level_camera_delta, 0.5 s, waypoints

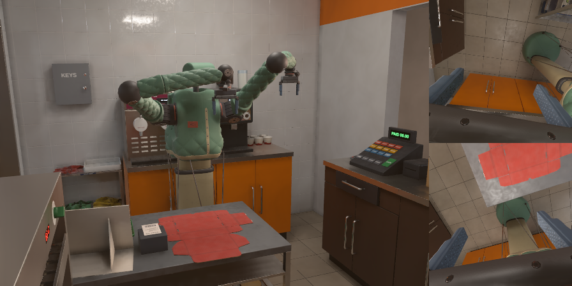R 55 211 1908, 0 100 0, -98 0 -21, 110. L 513 154 2477, 0 100 0, -98 0 -21, 110. Base. Camera 775, 0 19 98, 100 2 0

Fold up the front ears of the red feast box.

R501500500 L501501500500500500500 B508450544
